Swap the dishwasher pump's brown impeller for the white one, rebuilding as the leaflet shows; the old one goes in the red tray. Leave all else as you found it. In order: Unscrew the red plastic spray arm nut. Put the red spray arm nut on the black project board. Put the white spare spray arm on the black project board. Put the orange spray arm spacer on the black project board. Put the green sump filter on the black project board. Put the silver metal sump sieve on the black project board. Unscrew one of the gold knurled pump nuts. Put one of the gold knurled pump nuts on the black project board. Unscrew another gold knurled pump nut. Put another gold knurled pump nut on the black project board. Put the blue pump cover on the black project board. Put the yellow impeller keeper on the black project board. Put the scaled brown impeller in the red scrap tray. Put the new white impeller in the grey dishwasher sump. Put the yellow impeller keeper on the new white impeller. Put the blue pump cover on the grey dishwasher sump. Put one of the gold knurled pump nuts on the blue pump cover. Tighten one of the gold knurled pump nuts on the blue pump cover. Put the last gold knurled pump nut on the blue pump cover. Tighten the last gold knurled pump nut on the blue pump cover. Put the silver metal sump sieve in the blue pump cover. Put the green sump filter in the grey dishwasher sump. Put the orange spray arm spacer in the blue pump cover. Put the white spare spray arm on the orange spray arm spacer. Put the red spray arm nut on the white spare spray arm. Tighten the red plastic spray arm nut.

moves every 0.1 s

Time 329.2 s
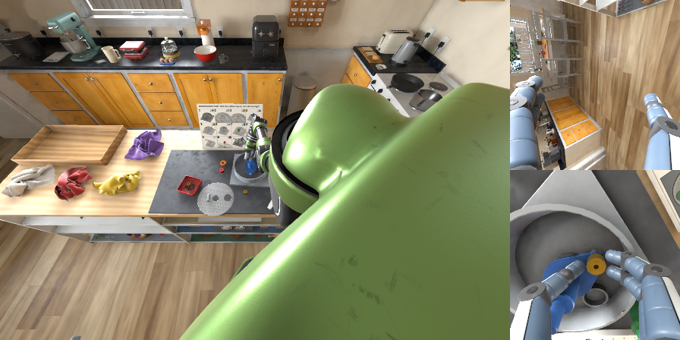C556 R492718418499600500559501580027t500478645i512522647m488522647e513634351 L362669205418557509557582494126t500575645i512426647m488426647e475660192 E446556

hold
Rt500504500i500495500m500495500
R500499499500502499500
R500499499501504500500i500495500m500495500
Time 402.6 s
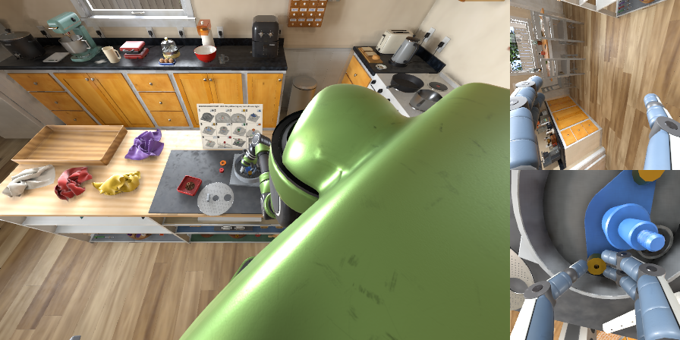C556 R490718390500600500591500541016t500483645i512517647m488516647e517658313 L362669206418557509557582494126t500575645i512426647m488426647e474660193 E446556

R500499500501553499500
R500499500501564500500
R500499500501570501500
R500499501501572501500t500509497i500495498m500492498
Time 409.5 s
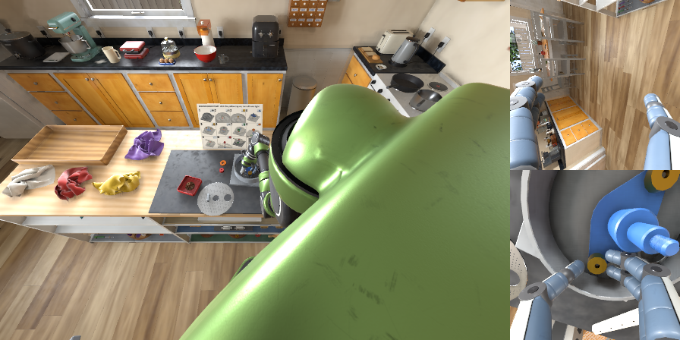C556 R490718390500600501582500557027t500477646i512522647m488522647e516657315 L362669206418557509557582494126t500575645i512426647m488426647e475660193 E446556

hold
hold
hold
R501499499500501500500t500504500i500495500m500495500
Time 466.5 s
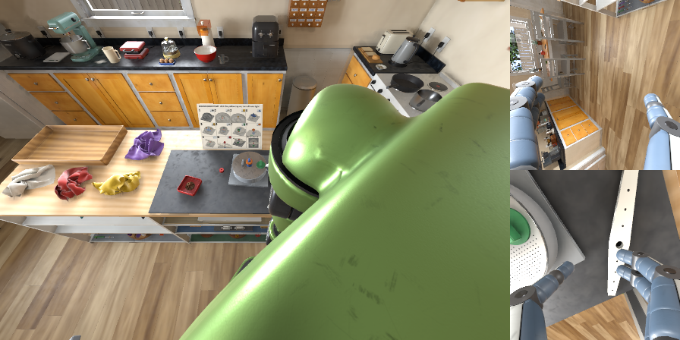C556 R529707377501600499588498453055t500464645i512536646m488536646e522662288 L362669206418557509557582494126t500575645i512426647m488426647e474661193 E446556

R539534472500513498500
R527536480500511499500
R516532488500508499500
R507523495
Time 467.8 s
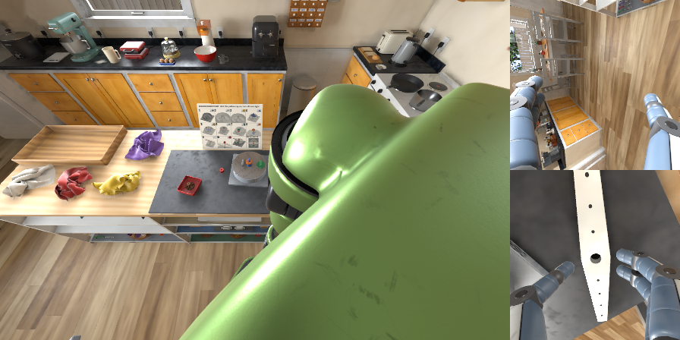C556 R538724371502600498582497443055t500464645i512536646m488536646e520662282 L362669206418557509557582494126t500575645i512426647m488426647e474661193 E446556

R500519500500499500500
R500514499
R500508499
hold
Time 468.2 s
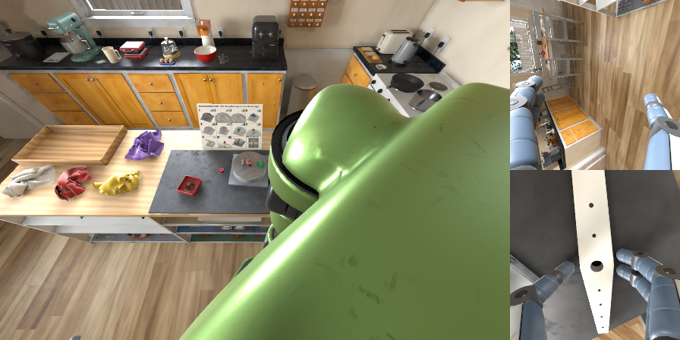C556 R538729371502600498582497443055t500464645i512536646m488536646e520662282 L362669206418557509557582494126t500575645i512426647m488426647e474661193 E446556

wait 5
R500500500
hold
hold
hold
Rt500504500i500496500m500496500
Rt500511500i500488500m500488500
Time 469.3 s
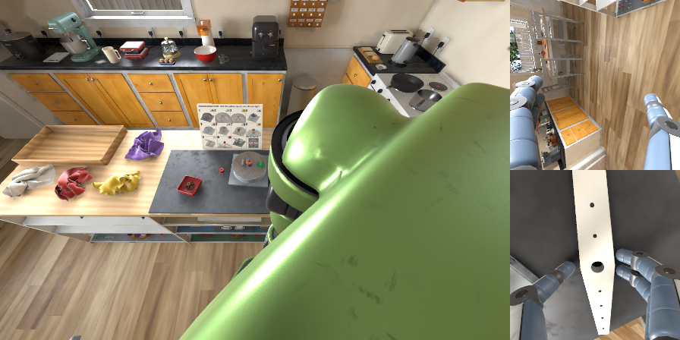C556 R538729371502600498582497443051t500466645i512534646m488534646e520662282 L362669206418557509557582494126t500575645i512426647m488426647e474661193 E446556

Rt500511500
Rt500504500i500497500m500497500
Rt500505499i500497499m500497499
Rt500513496i500490497m500490497
Rt500521492i500484495m500484495
Rt500520493
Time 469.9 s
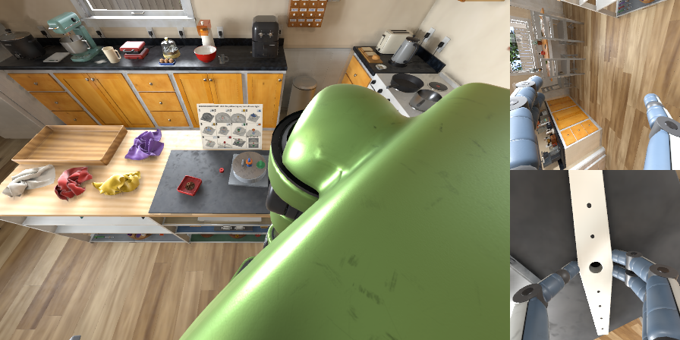C556 R538729371502600498582497443037t500473644i512528646m488528646e520662282 L362669206418557509557582494126t500575645i512426647m488426647e474661193 E446556

Rt500520494i500483496m500483496
hold
R501498499
R501493499
R499485500
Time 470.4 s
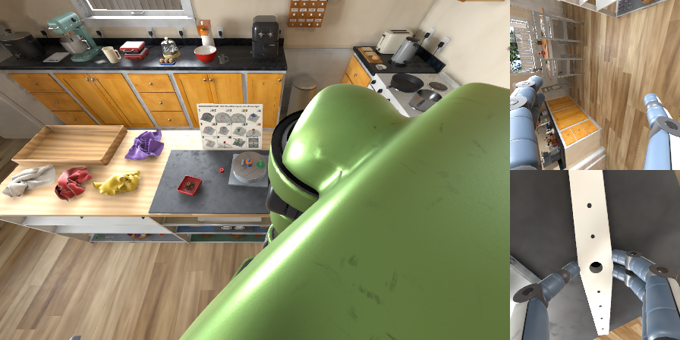C556 R538729371502600498582497443037t500473644i512528646m488528646e520662282 L362669206418557509557582494126t500575645i512426647m488426647e474661193 E446556

R492475505500497500500
R483466511500493500500
R472462520500489500500
R462462526500487500500
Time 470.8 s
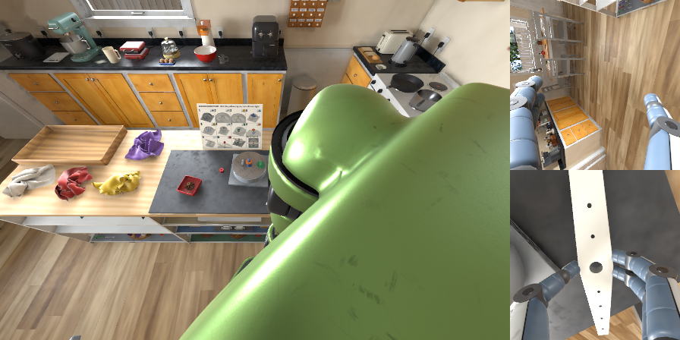C556 R534719374503600499586497448037t500473644i512528646m488528646e520662284 L362669206418557509557582494126t500575645i512426647m488426647e474661193 E446556

R456464530500486500500
R454466531500485501500
R453467532500485501500
R452467533500485501500
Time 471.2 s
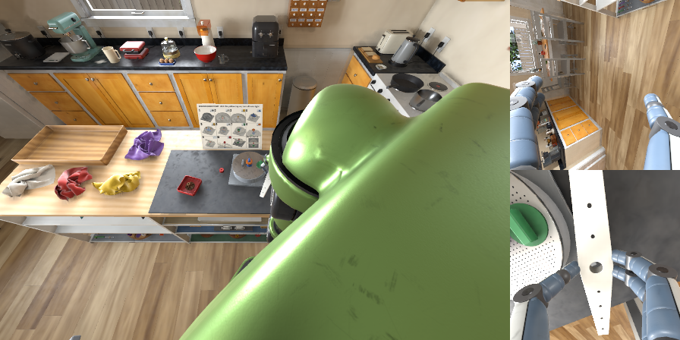C556 R519708384503600499593497463037t500473644i512528646m488528646e522662293 L362669206418557509557582494126t500575645i512426647m488426647e474661193 E446556

R451468533500485501500
R451468533500485501500
R451470532500485500500
R453472532500485500500
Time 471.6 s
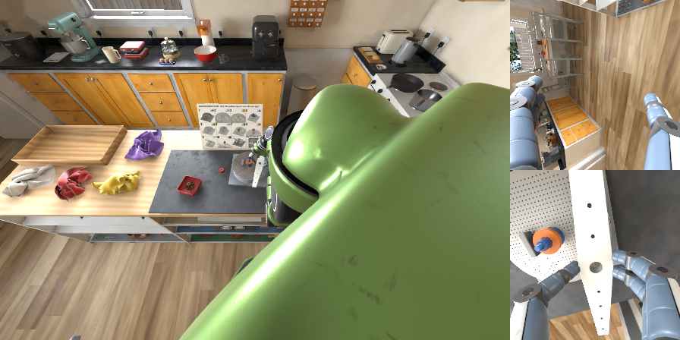C556 R503698395503600499598497480037t500473644i512528646m488528646e520659308 L362669206418557509557582494126t500575645i512426647m488426647e474660193 E446556

R458479528500487500500
R465487524500490501500
R476499515500493501500
R486507508
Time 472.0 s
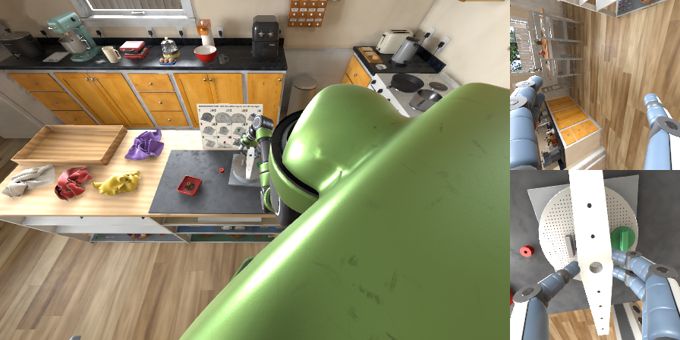C556 R491693404503600499600497492037t500473644i512528646m488528646e517655319 L362669206418557509557582494126t500575645i512426647m488426647e475660192 E446556

R494508502
hold
hold
hold
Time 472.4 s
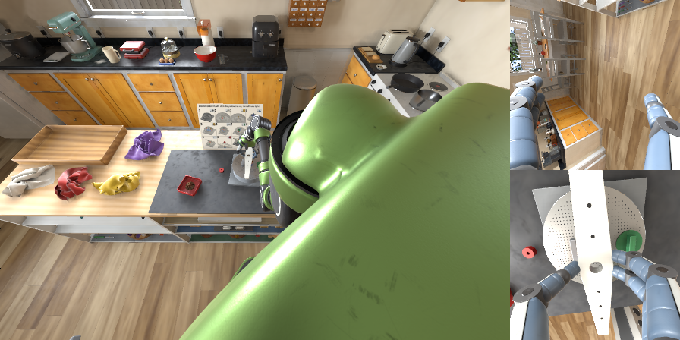C556 R489695405503600499600497494037t500473644i512528646m488528646e516655320 L362669206418557509557582494126t500575645i512426647m488426647e475660193 E446556

R501504499501500500500
R501509499
R502513499
R501515499
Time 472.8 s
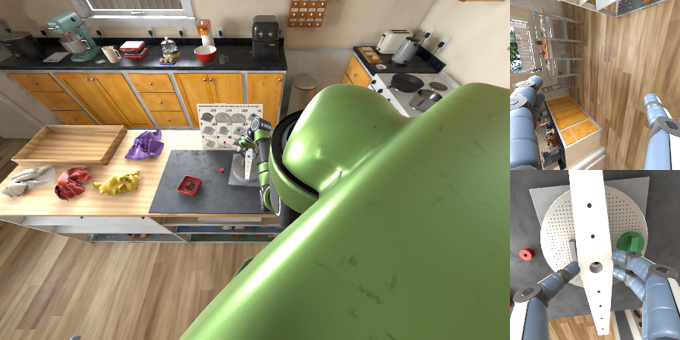C556 R489698405503600500600497494037t500473644i512528646m488528646e516655319 L362669206418557509557582494126t500575645i512426647m488426647e475660193 E446556

R501516499
R501515499
R501513498
R500512499
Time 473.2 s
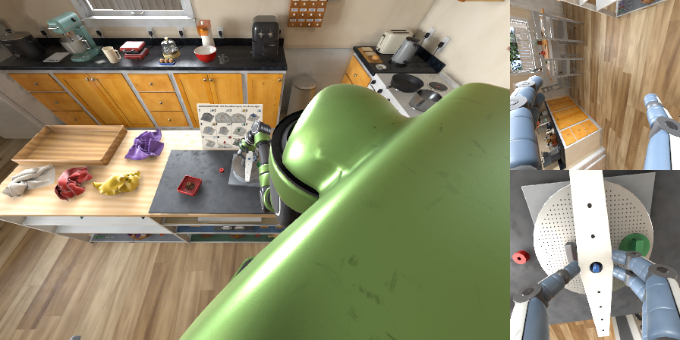C556 R489704405503600500600497494037t500474644i512528647m488528647e516656319 L362669206418557509557582494126t500575645i512426647m488426647e474660193 E446556

hold
hold
Rt500519494i500482495m500482495
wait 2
Rt500510498i500491498m500491498
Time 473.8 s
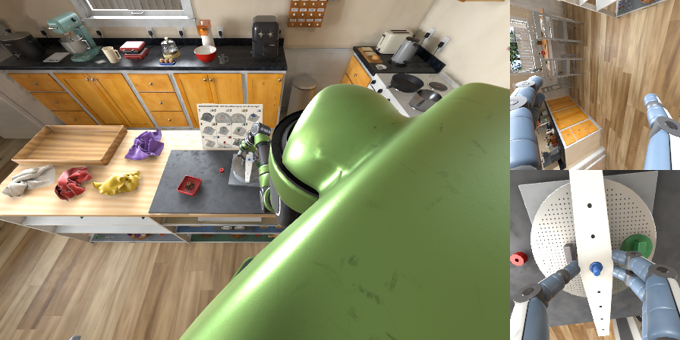C556 R489705405503600500600497494037t500474644i512528647m488528646e516656319 L362669206418557509557582494126t500575645i512426647m488426647e474661193 E446556

Rt500501500i500499500m500499500
Rt500499500i500501500m500501500
Rt500498500i500503500m500503500
Rt500497500i500503500m500503500
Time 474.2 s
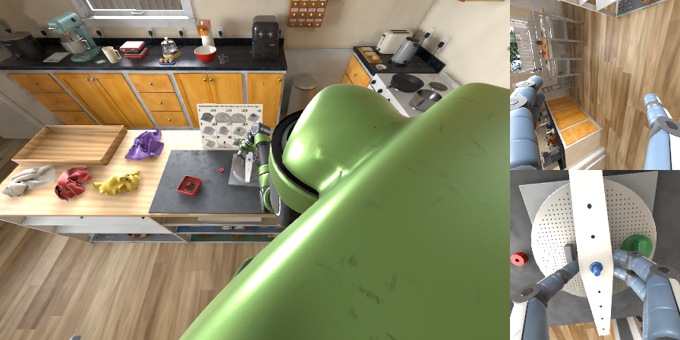C556 R489705405503600500600497494041t500471645i512530647m488530647e516656319 L362669206418557509557582494126t500575645i512426647m488426647e474661193 E446556

Rt500497500i500503500m500503500
hold
Rt500497500m500501500
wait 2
Rt500499501
R500498499t500499501
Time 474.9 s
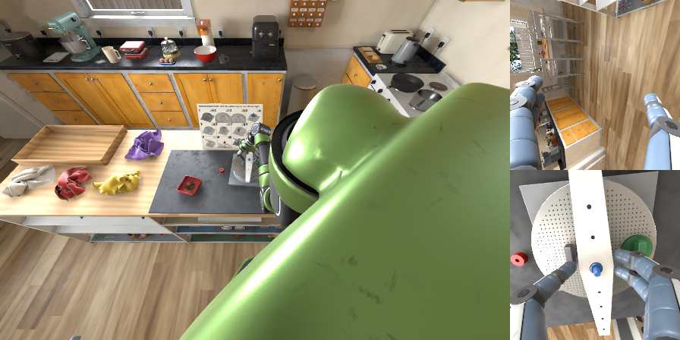C556 R489705405503600500600497494049t500467645i512533647m488533647e516656319 L362669206418557509557582494126t500575645i512426647m488426647e475660193 E446556

R500494499
R500486499
R499477499
R496468498
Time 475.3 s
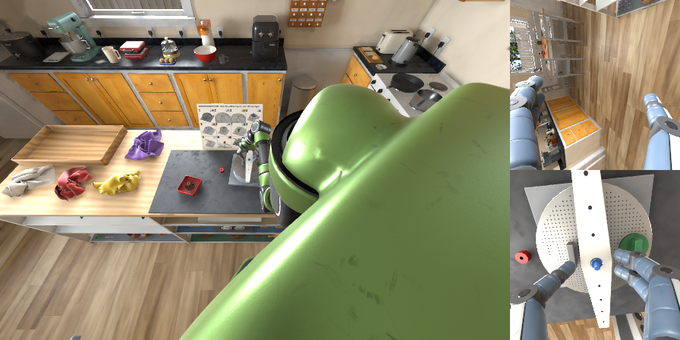C556 R489701405503600500600497494049t500466646i512533647m488533647e516656319 L362669206418557509557582494126t500575645i512426647m488426647e475660193 E446556

R487470498500499500500
R474480497
R460496497500498501500
R448509497500497501500
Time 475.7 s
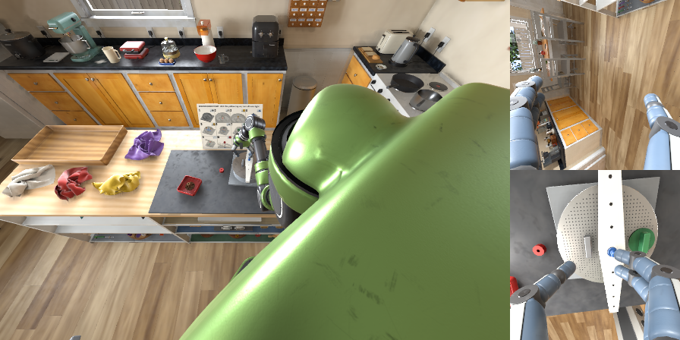C556 R480695405503600500600497495049t500466646i512533647m488533647e514655321 L362669206418557509557582494126t500575645i512426647m488426647e474660193 E446556

R442519496500497502500
R440525495500497501500
R441528495500497502500
R442531496501497502500
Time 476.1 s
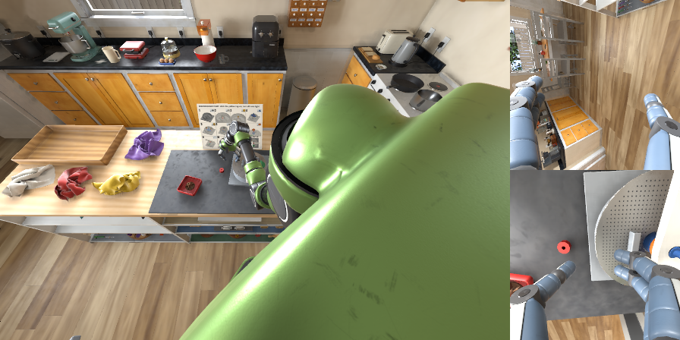C556 R460703404502600500600498499049t500466646i512533647m488533647e508653322 L362669206418557509557582494126t500575645i512426647m488426647e475660193 E446556

R447534496501497502500
R454538496501497502500
R466537497
R480532498
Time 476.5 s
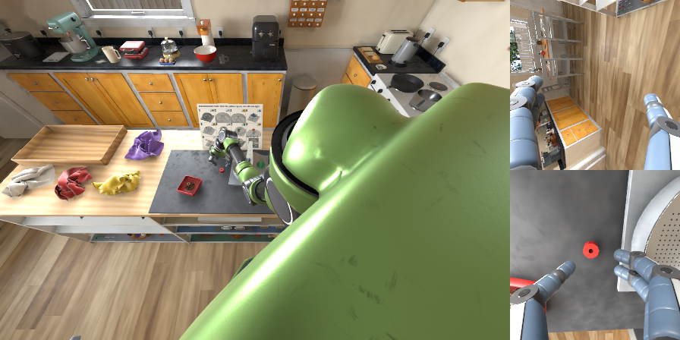C556 R446716403500600500600500502049t500466646i512533647m488533647e501650326 L362669206418557509557582494126t500575645i512426647m488426647e475660193 E446556

R492522498
R498512499
hold
hold
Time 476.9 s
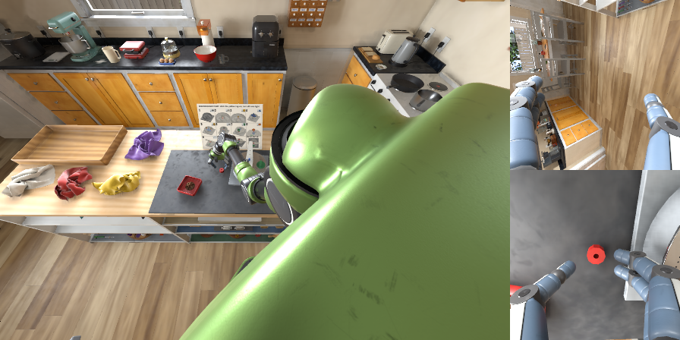C556 R444720403500600500600500502049t500466646i512533647m488533647e500650327 L362669206418557509557582494126t500575645i512426647m488426647e475660193 E446556

R501499499500499500500
hold
hold
R500505499t500501500i500499500
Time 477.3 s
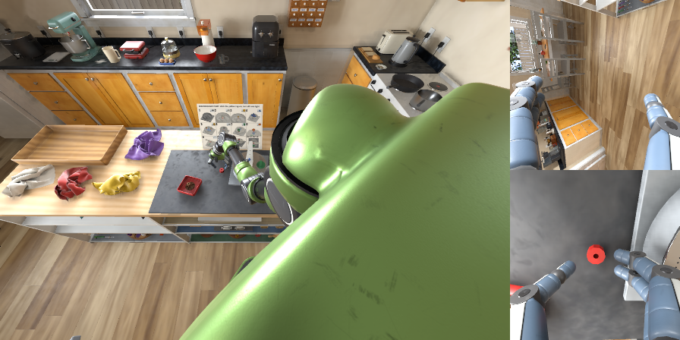C556 R445720403500600500600500503049t500466646i512533647m488533647e500649327 L362669206418557509557582494126t500575645i512426647m488426647e475660193 E446556

R500511499t500506498i500495499m500495499
R500518499t500503500i500497500m500497500
R501520499t500508498i500494499m500493499
R501518499t500499500i500500501m500500501
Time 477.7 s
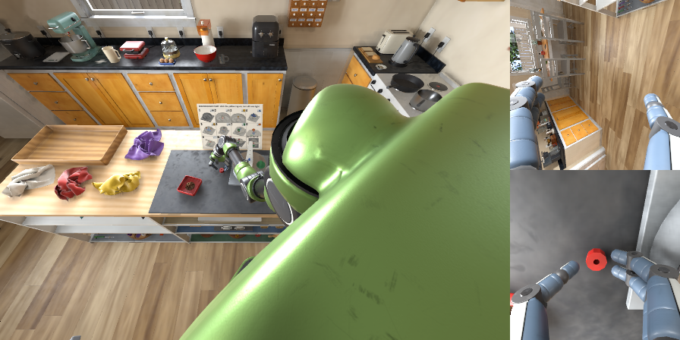C556 R444726403500600500600500503038t500472645i512528646m488528646e499649328 L362669206418557509557582494126t500575645i512426647m488426647e475660193 E446556

R501513499i500501500m500501500
R500507499t500497501
Rm500501500
hold
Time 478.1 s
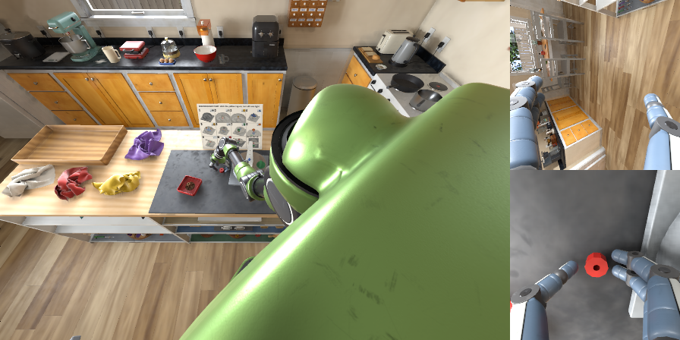C556 R444729403500600500600500503043t500469645i512530646m488530647e499648329 L362669206418557509557582494126t500575645i512426647m488426647e475660193 E446556

hold
Rt500504500i500496500m500496500
Rt500512500i500488500m500488500
Rm500488500
R501499499t500511500i500488500m500488500
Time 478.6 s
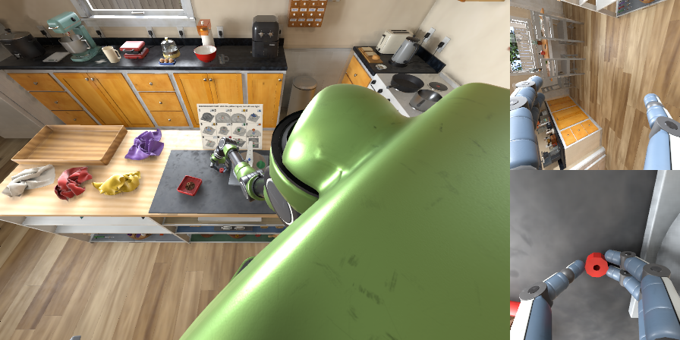C556 R444729403500600500600500503025t500478645i512521647m488521647e499648329 L362669206418557509557582494126t500575645i512426647m488426647e475660193 E446556

Rt500503499i500498499m500498499
Rt500505497i500497498m500497498
Rt500509496i500494497m500495497
Rm500494498
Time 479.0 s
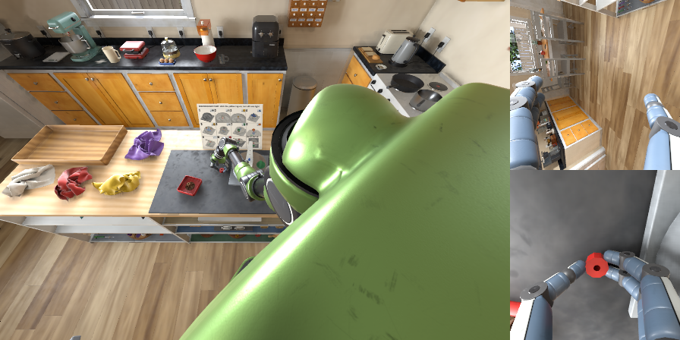C556 R444729403500600500600500503021t500481644i512520646m488519646e499648329 L362669206418557509557582494126t500575645i512426647m488426647e475660193 E446556

Ri500493498m500493498
hold
R500498499
R500492499
R501484499
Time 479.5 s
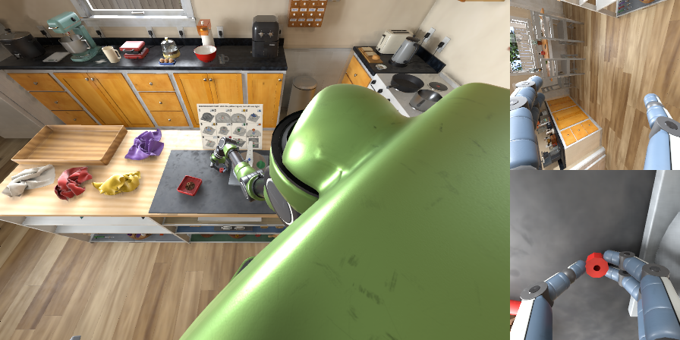C556 R444728403500600500600500503021t500481644i512520646m488519646e499648329 L362669206418557509557582494126t500575645i512426647m488426647e475660193 E446556

R506471499500497500500
R512460500500494500500
R525454500500491500500
R537454500500489500500
